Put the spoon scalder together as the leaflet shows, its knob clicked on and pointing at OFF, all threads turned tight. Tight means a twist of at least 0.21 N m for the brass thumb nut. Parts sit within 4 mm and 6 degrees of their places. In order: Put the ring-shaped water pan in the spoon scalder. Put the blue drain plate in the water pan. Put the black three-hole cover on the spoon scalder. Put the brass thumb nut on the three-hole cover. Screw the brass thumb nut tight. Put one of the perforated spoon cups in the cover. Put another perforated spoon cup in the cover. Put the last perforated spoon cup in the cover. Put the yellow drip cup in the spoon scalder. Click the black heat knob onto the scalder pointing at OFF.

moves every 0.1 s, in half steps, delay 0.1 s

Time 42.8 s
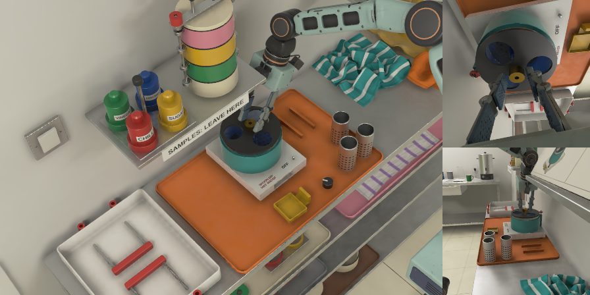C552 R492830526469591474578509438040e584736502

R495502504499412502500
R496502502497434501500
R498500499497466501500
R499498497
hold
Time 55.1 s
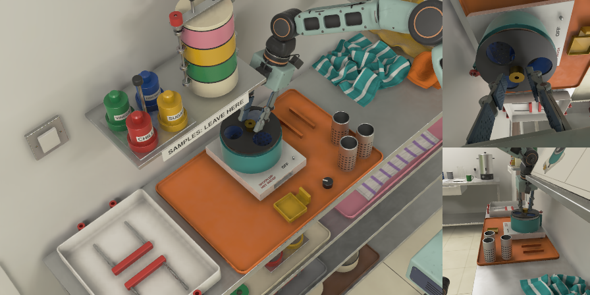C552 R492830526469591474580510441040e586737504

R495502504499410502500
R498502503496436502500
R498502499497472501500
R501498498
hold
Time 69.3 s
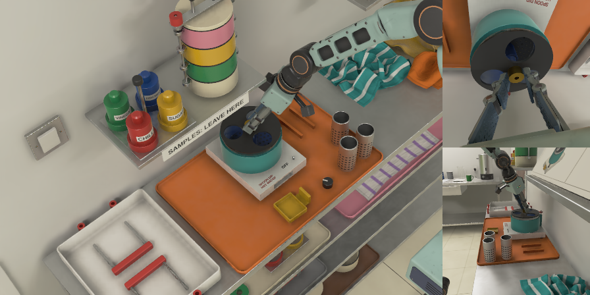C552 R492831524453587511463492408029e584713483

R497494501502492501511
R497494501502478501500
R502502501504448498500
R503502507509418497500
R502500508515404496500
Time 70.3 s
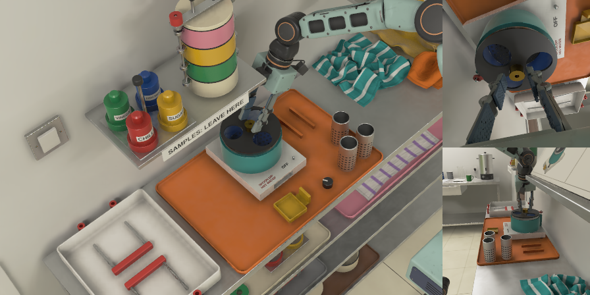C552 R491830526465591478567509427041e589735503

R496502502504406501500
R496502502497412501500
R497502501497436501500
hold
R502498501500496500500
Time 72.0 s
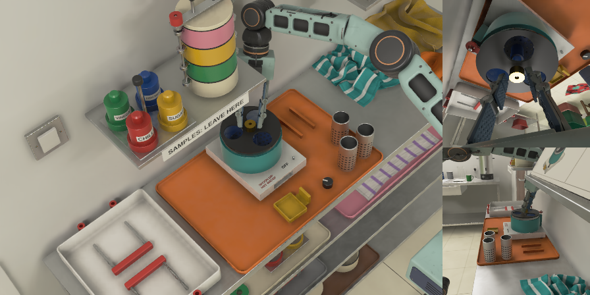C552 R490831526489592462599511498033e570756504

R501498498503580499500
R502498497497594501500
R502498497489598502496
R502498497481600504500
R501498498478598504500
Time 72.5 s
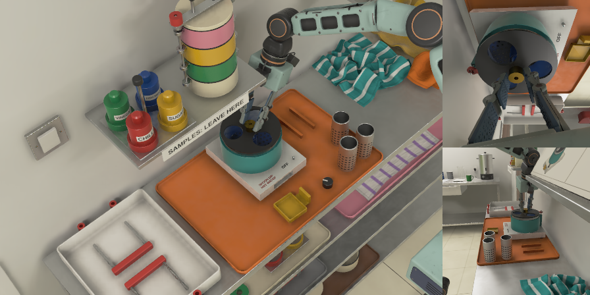C552 R492831526467591477574510434030e588737504

R499500497477596501500
R499500497477596501500
R499500494482598502500
R499500494484592502500
R498500496490560500500
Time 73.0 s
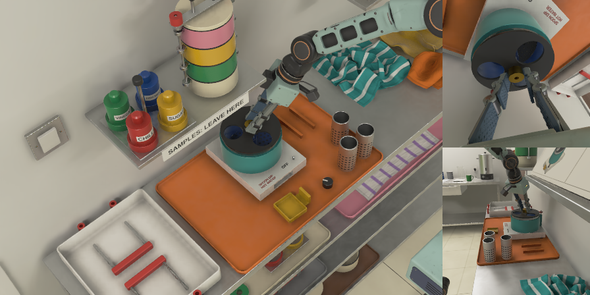C552 R492831525451587500491496400030e590719492

R498498499494522501500
hold
hold
R499500502498490499510
R499500502501478498500
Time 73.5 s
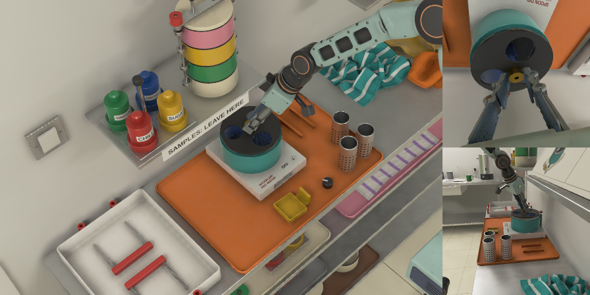C552 R492831524452587511464492407030e585713484

R501500503506448499500
R501500506511418498500
R500500510517404497500
R498500506519400496500
R496500502521400497500
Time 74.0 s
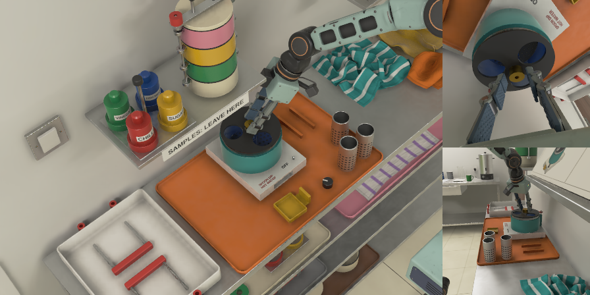C552 R492831525454588491518499402040e593725498

R496500502521402497500
R494500501518400498500
R494502501513402499500
R496502502504408501500
R496502502497414501500
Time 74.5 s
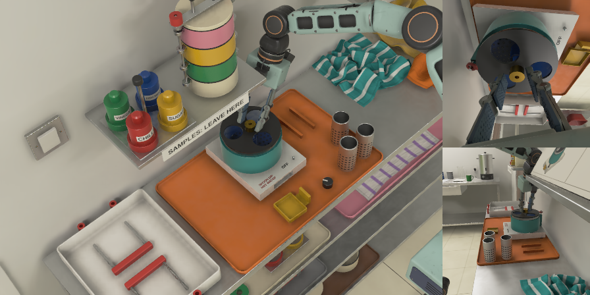C552 R491831526475592470590511458040e583744506

R499502502497438501500
R498502499499472502500
hold
hold
hold
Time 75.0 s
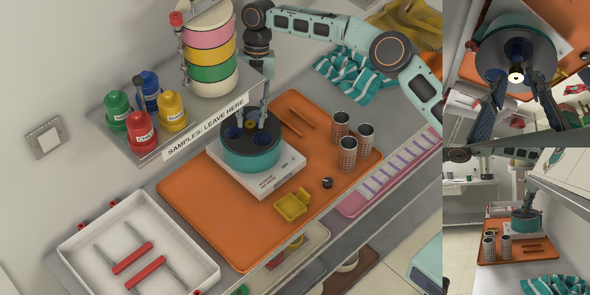C552 R491831526490591460599512501040e570757504

hold
R500500500501508498488
R500500500503520499500
R504498498503550499500
R502496497503582499500
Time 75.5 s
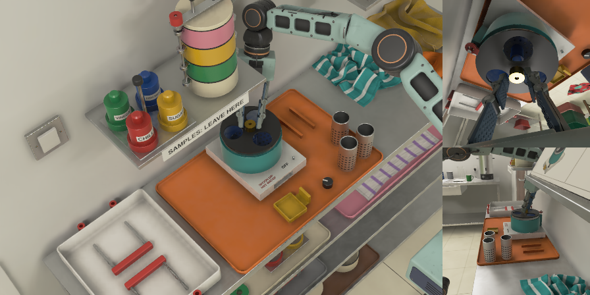C552 R491831526488592462599511494030e572754504

R502496497496598499497e584420501
R502496497489602502500
R502498497482600502500
R502498497477598501500
R499498497476600503500
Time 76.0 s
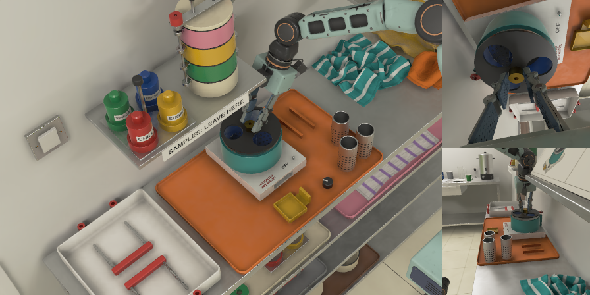C552 R492831525462590480560508421029e592734504

R501498496477598501500
R499498494482600502500
R497498493486594503500
R498496496492560502500
R498496499494524501500
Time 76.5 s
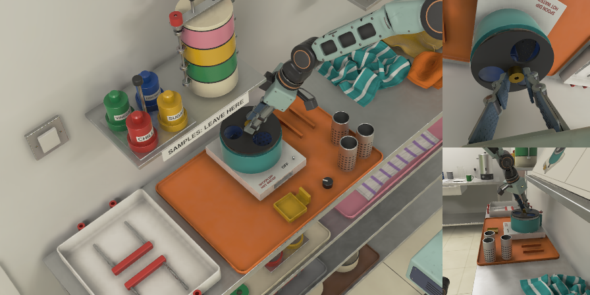C552 R492831524452587508472493404029e587715487

hold
hold
hold
R498498499500498500500
R498498499500496500511
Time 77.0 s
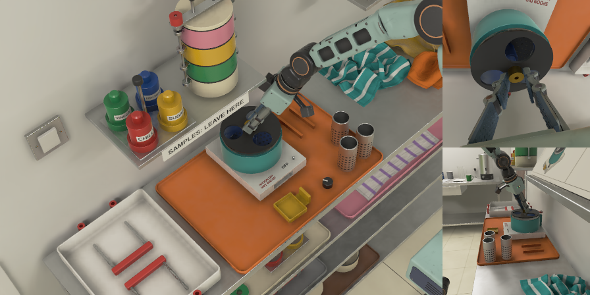C552 R492831524453587511462491408029e585713484

R500498500500488500500
R502502501501468498500
R502502504507434497500
R500500507512410496500
R500500507517400497500
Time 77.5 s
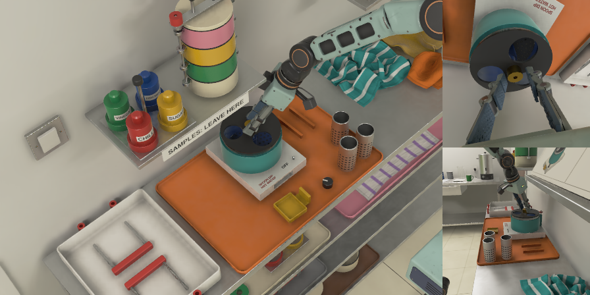C552 R492831524452588501487494401040e590719492

R498500503520402499500
R498500503521400497500
R498500503519400496500
R494502501517400497500
R494502501510404500500
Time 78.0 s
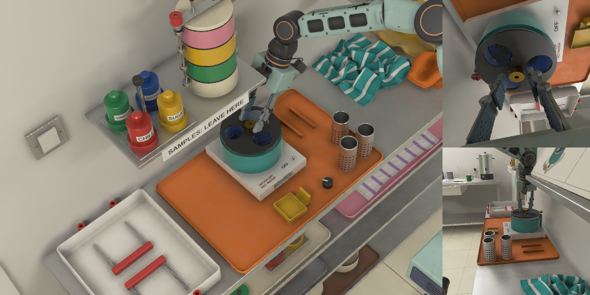C552 R492830526467591476573509432040e589738505

R496502502502412501500
R496502502496418502500
R497502501497450501500
hold
R502498501500498500500
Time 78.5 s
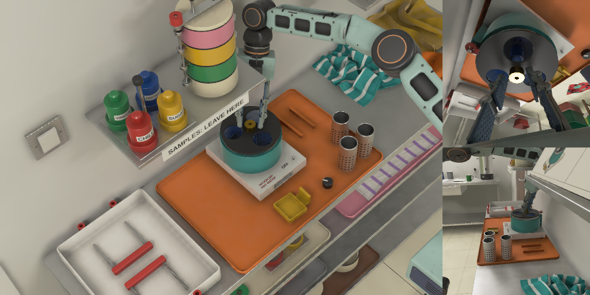C552 R490831526490591461599511499040e570757504

hold
R498500499
R499500497500502500487
R500498500503508499500
R500498500503520499500
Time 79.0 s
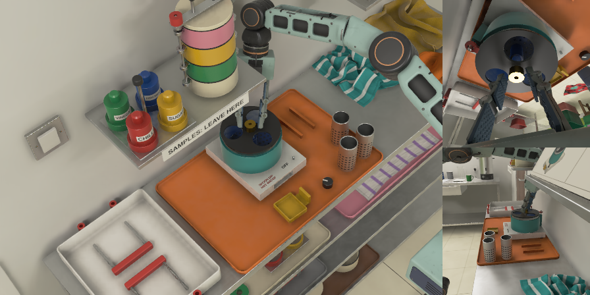C552 R491831526490591461599511500039e570757504

R501498498503550499500
R502498497503580499500
R502498497497596501497
R502498497489600502500
R502498497482600502500
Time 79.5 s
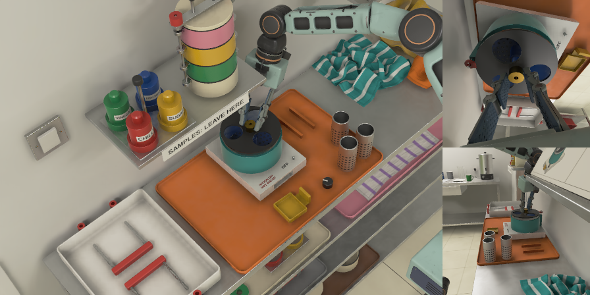C552 R491831526472592473585511449030e586742506

R502498497478596504500
R501498496476598503500
R499498494476598503500
R498500492479598503500
R498500492484592502500
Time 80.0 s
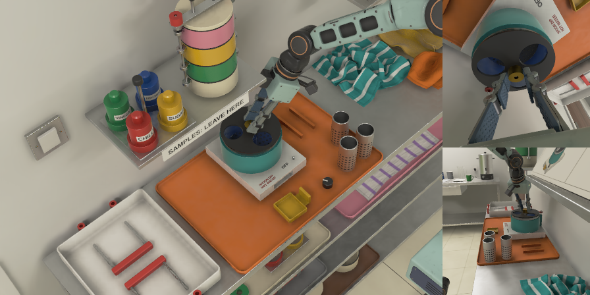C552 R492831525452588494509498400029e593723497

R497498493490562500500
hold
hold
hold
R499498497500490500511
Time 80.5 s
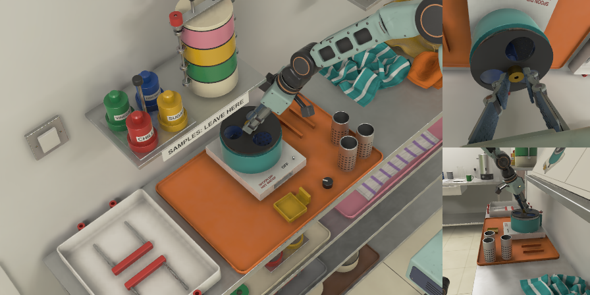C552 R492831524452587511463492407029e585713484

R498500499500478500500
R499500502504446498500
R500502507509418497500
R500500510517404497500
R498500506521402497500
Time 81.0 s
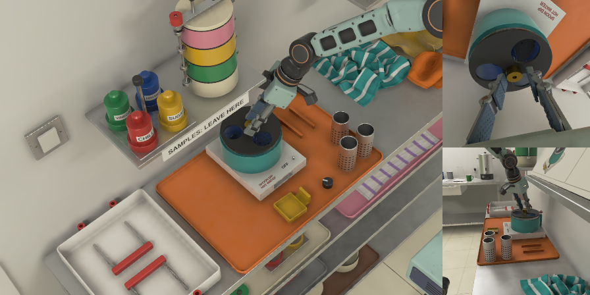C552 R492831524452588496500495400040e592722495

R496500502521402497500
R496500502521402497500
R496500502518402498500
R494500501513400499500
R496502502504408501500
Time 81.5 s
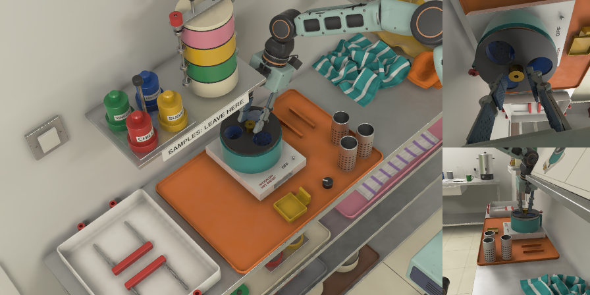C552 R491831526470592474580510441040e588740506

R495502504499410502500
R499502502497440501500
R499502497498474499500
hold
hold
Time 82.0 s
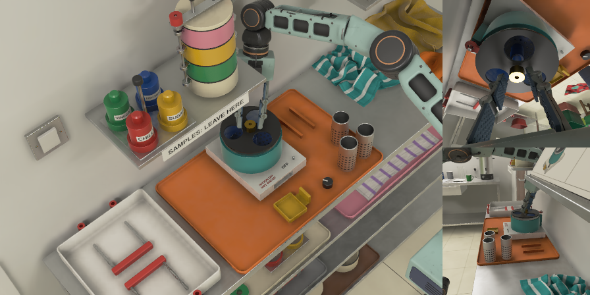C552 R490831526490591460599511500040e570757504

R500500500502512501487
R500500500503528499500
R503496499503560499500e572446518
R501498498500590500500
R501498498494608501500
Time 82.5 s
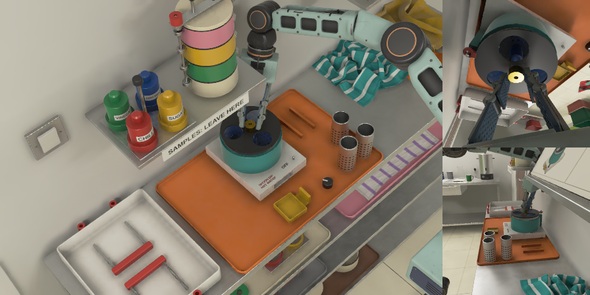C552 R491831526482592466597510478030e578751506

R501498498484614502500
R501498498476616503496
R501498498472616505500
R501498496475616505500
R499498494479612503500
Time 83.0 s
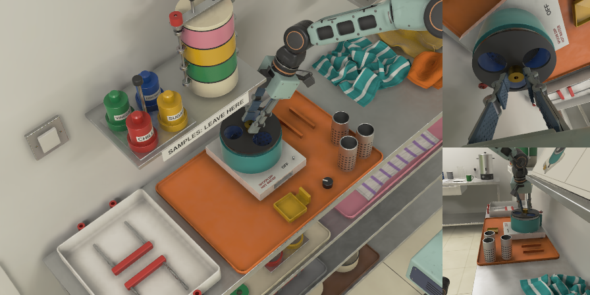C552 R492831525454588488527502404030e595728501

R501498496484578502500
hold
R500496500496504499500
hold
hold
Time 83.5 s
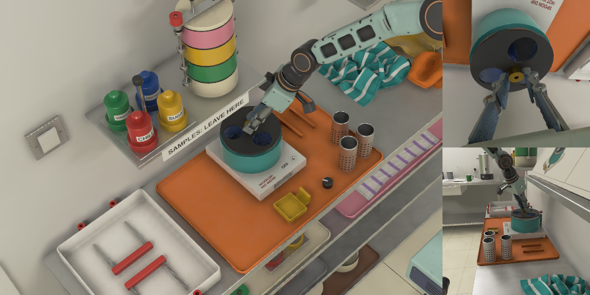C552 R492831524452587507472492404030e588716488

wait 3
R500494500
hold
hold
R500494500499492502510
R500494500502478501500
R503500502508440498500
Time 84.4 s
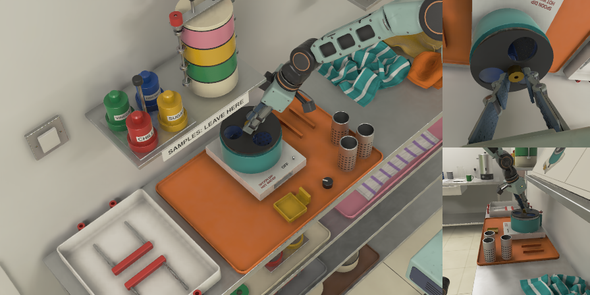C552 R492831525451587506474492404032e589716489

R499504504517404497500
R499502509522386496500
R497500505525384495500
R496500502524384497500
R496502502518384498500
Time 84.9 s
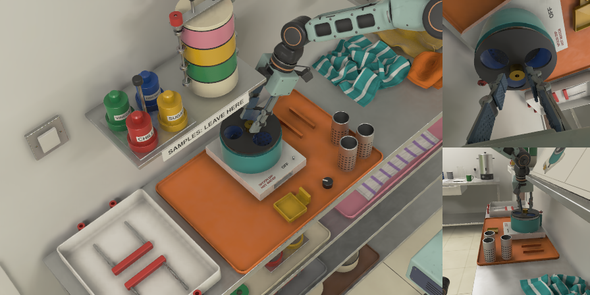C552 R492830526460590481554506416040e593734504

R498504503510394500500
R496504502502406501500
R497502501499426502500
R498500499500462500500
hold
